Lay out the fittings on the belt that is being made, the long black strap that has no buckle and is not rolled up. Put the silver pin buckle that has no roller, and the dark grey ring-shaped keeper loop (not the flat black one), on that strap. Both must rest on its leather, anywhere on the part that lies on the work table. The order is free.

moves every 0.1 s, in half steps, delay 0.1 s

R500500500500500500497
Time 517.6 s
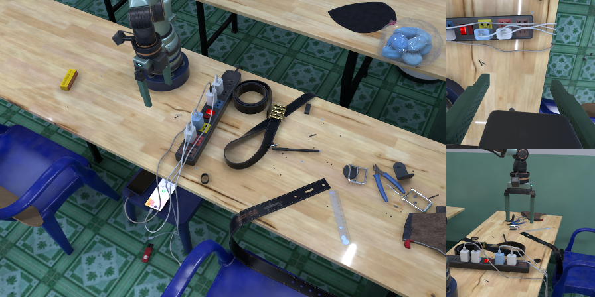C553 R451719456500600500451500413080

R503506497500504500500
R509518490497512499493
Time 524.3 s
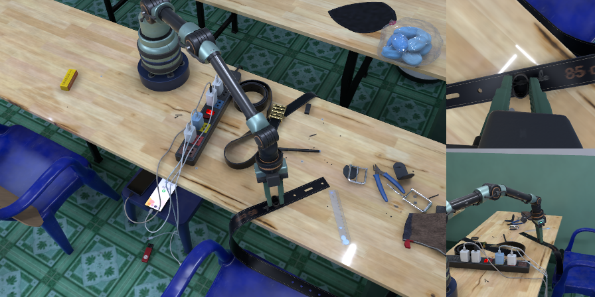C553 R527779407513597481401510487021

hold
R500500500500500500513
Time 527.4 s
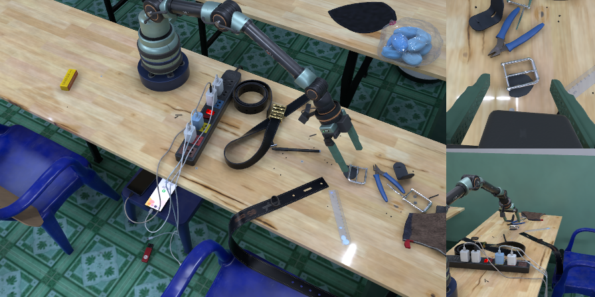C553 R583768433548580465444496417079

R524532480492500490500
R523536482492500490500
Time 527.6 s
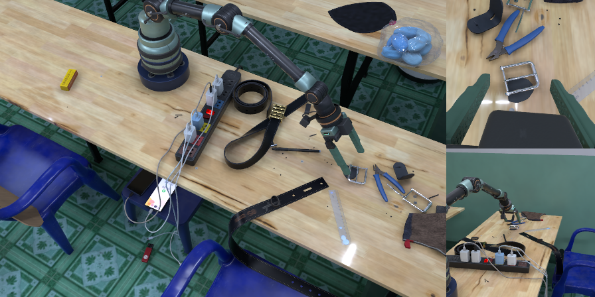C553 R585770431550578463444496417079

R518534486493500492500
R513530490496500495500
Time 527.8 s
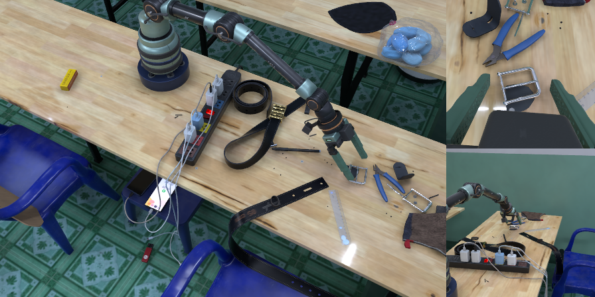C553 R588775429553575460444496417079

R508524493
R503520497499500498500
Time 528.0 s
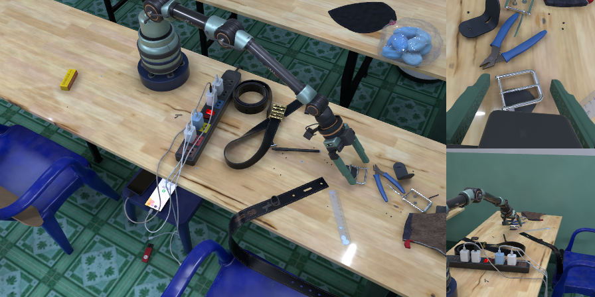C553 R589777428554574460444496417079

hold
R500504500
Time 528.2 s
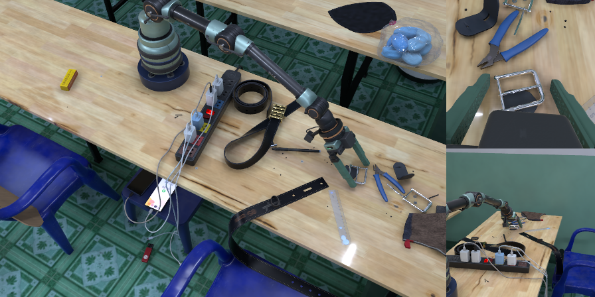C553 R589779428554574460444496417079

hold
R500504500500500500460
R497504499500500500460
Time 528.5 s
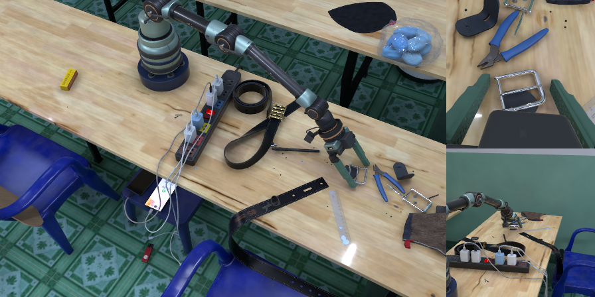C553 R589779428554574460444496417079

R497504499500500500460
R497504497500500500460
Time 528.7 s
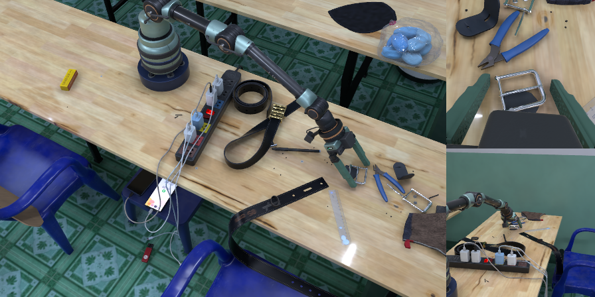C553 R589779428554574460444496417057

R497504499501500502490
R497504499501500502490
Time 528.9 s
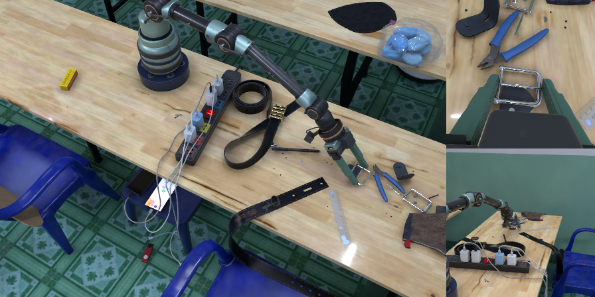C553 R589779428554573460444496417057

R498504501500500500490
R498504501
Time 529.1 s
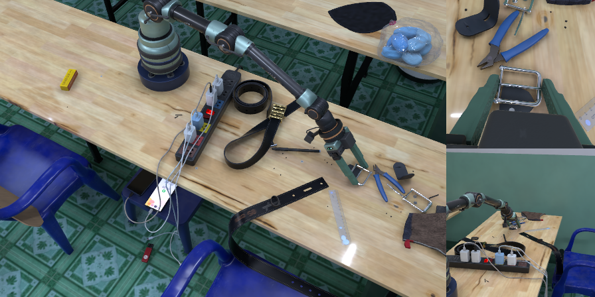C553 R589779428554574460444495417057

hold
hold
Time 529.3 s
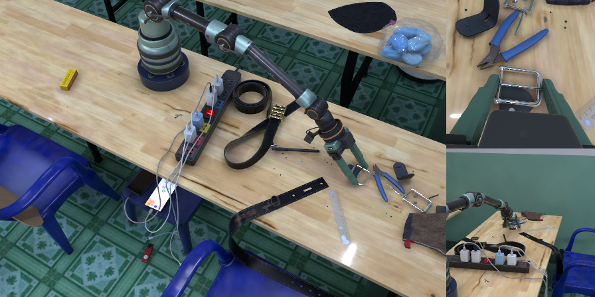C553 R589779428554573459444495417057

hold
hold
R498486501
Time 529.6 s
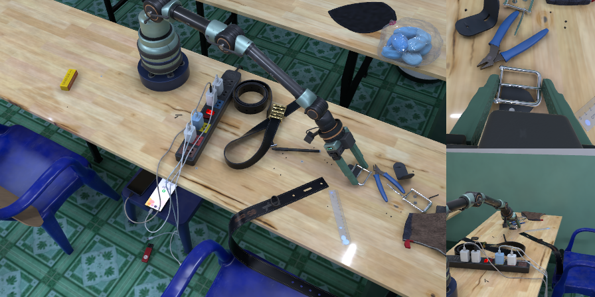C553 R589779428554573459444495417057

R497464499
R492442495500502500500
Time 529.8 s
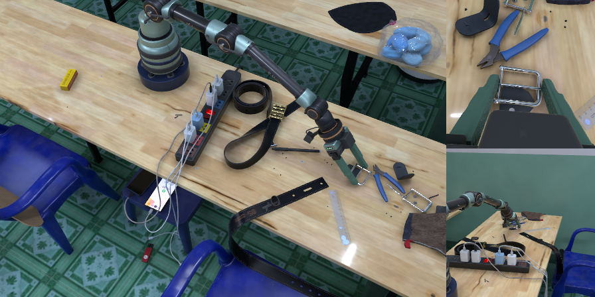C553 R589777428554574460444495417057

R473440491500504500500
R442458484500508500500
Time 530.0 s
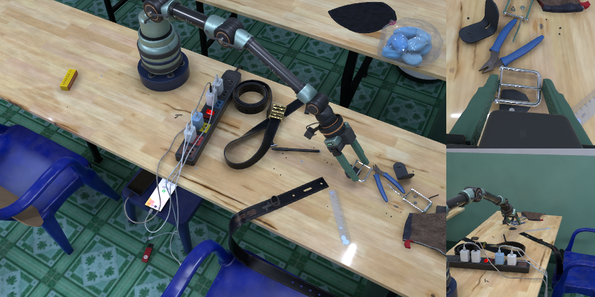C553 R586768427554573459443496418058

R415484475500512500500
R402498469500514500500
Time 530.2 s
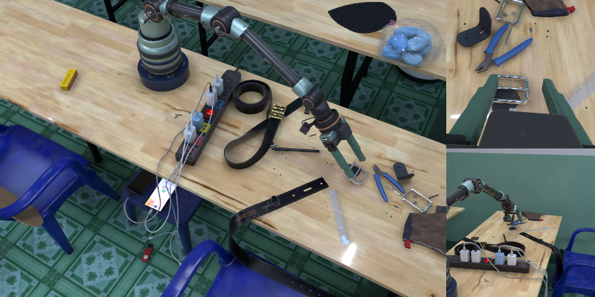C553 R577766424552573456440496420047

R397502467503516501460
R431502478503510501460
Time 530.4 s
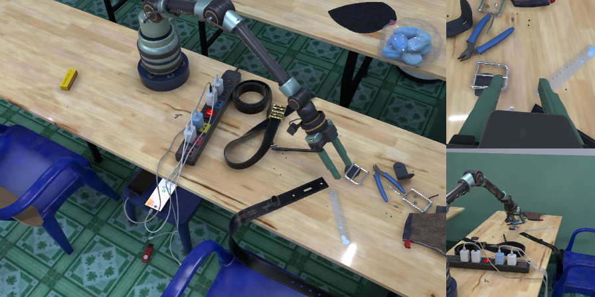C553 R569766422550573454436496423047

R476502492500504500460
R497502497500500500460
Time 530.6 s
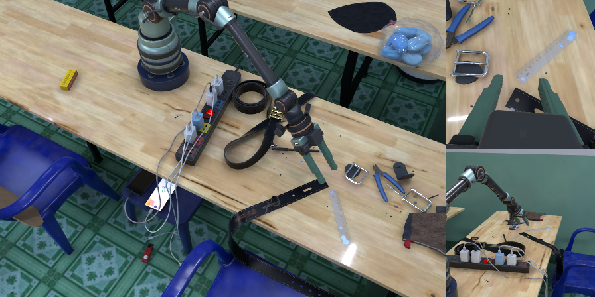C553 R563766420549574453434496425026

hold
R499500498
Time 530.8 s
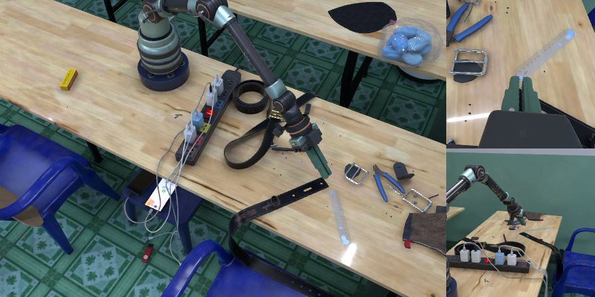C553 R563767420549574453434496425000

R500500500500500500525
R509498507503498501500
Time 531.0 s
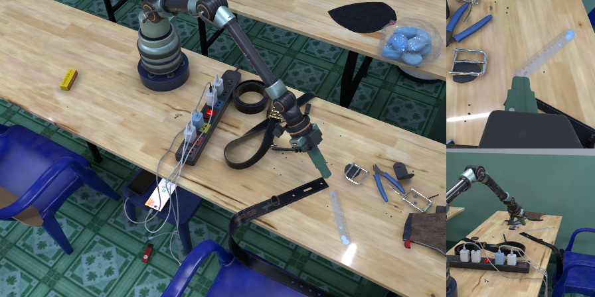C553 R563767420549574453434496425000

R524494518506496504540
R537494529508496505537
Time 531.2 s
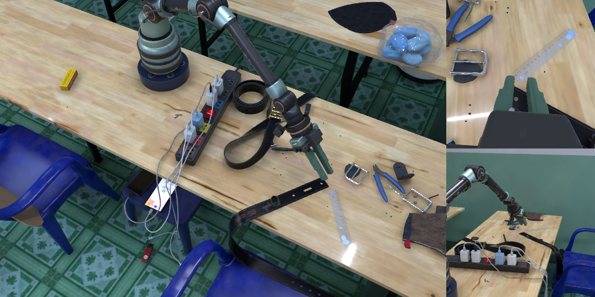C553 R565766421548575454434496425038

R548498535511494506538
R549502537512494508500
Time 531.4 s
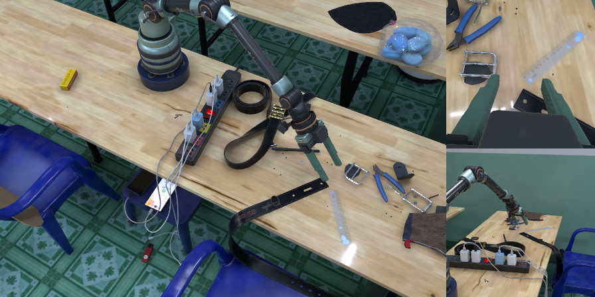C553 R569766424548577458436498423075

R548504535510494509500
R543504533509494507500
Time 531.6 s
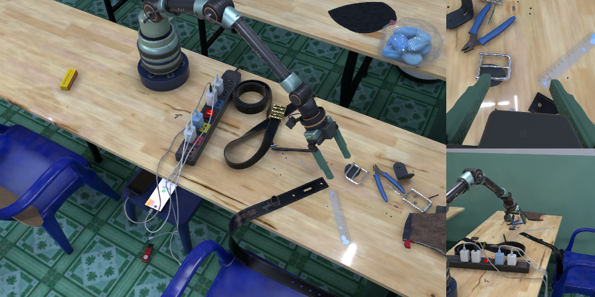C553 R574766428546581462438499422078

R537502529507496506500
R524500518503498503500
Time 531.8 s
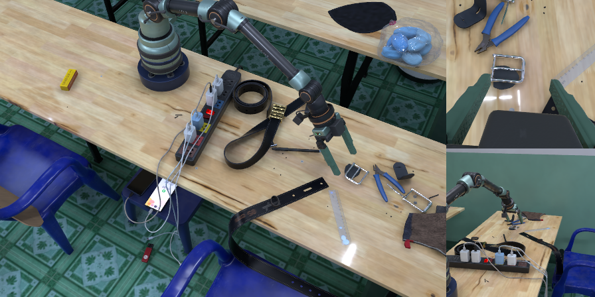C553 R579766432544583466439500420078

hold
R503500503500500500500
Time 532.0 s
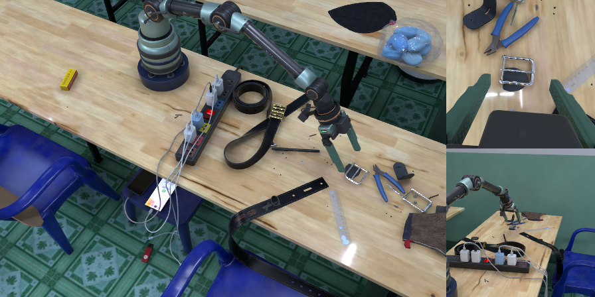C553 R581766433544584467440500420078

hold
hold
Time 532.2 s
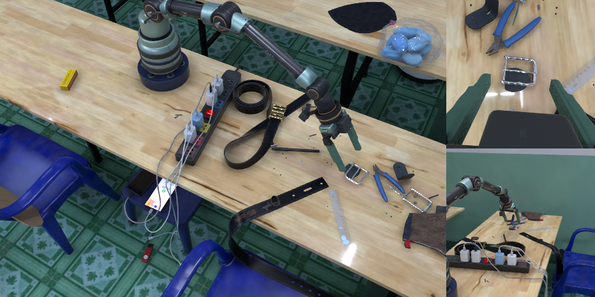C553 R581766433544584467440500420078

R506508493497500497500
R516520485493500492500
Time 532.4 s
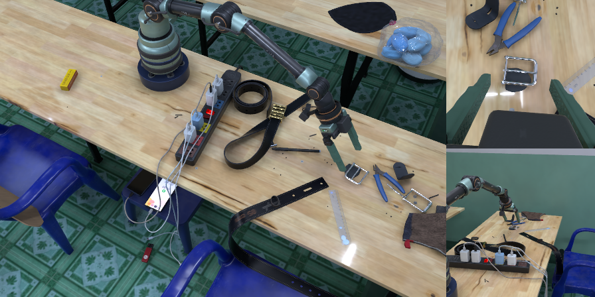C553 R581766433544584467440500420078

R522530481491500488500
R524534480491500488500
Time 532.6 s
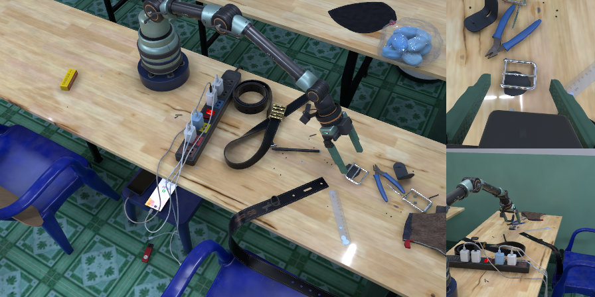C553 R583769431547581465440500420078

R521534483492500490500
R516534487494500491500
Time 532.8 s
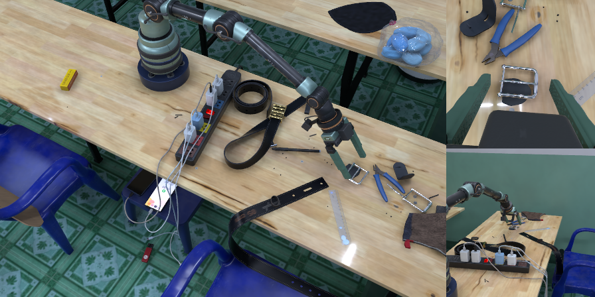C553 R586773429550578462440500420078

R512528491495500493500
R507522495
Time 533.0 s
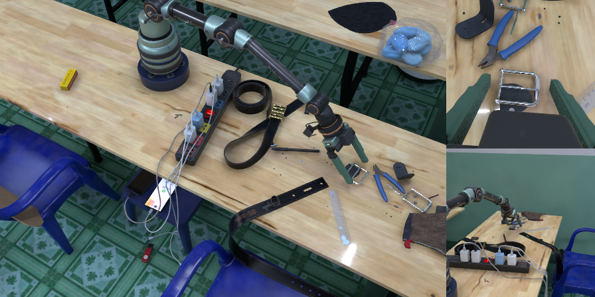C553 R587777428552576461440500420078

R502514499
R500506500
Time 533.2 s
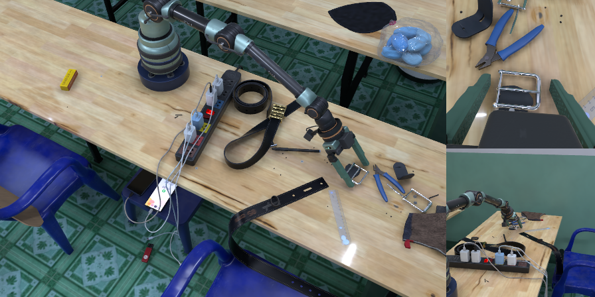C553 R588779428553575460440500420078

R500504500500500500460
R500504500500500500460
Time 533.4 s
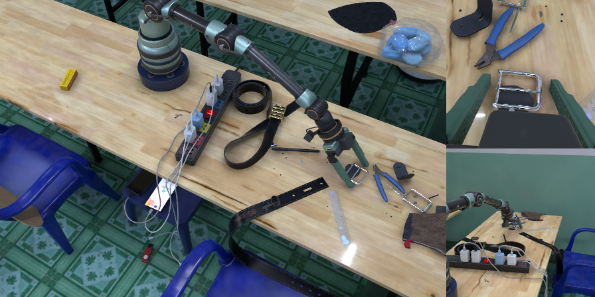C553 R588779428553575460440500420078

R501504502500500500460
R501502504500500500490
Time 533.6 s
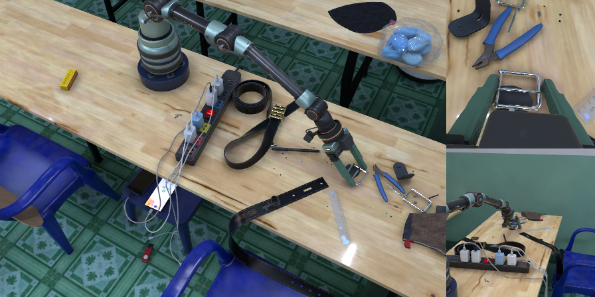C553 R588779427553575460440500420057

R501502504500500500490
R501502504501500502490
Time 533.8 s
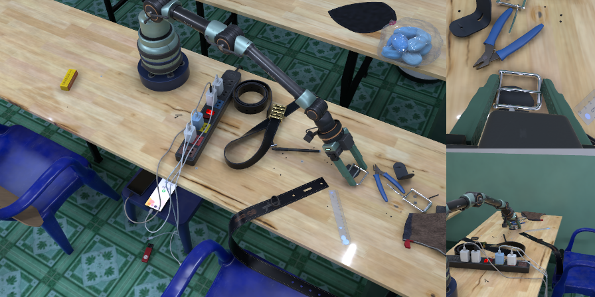C553 R588779427553575460440500420057

hold
R499502503500500500500
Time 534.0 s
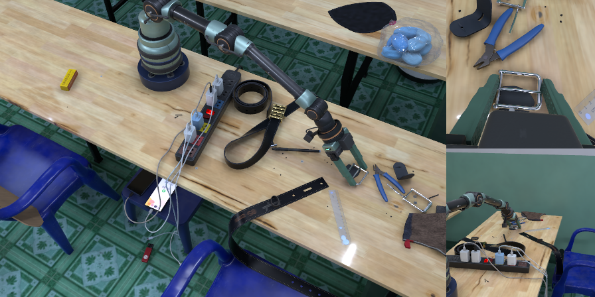C553 R588779428553575460440500420057

R498502501
hold
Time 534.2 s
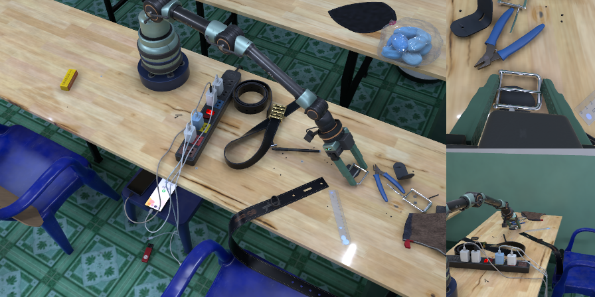C553 R588779428553575460440500420057

hold
R500484500
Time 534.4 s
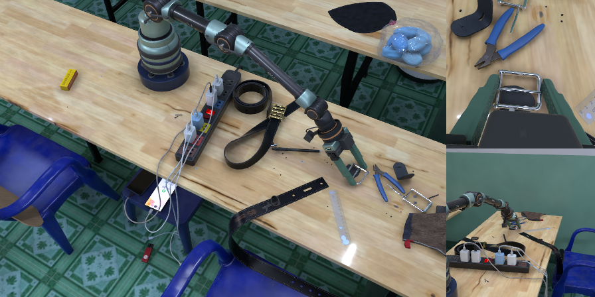C553 R588779428553575460440500420057

R497464499
R492442495500502500500
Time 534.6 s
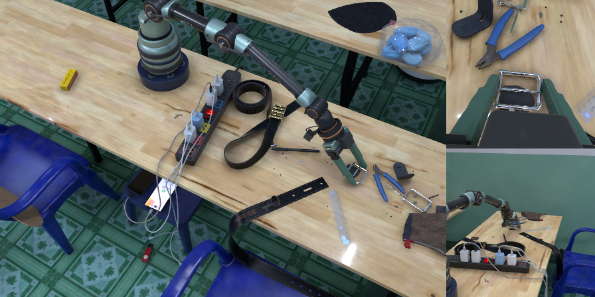C553 R588776428553575460440500420057

R477440492500504500500
R446458482502508499500
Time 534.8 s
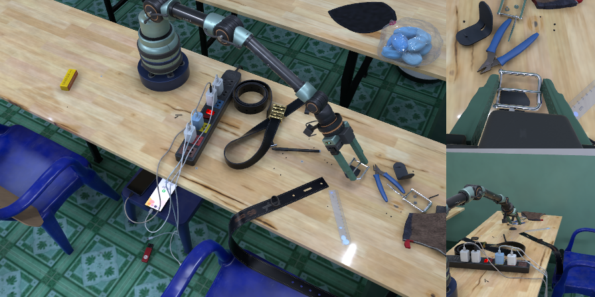C553 R585769427553575460439500421057

R416482473502512499500
R402496469500514500500
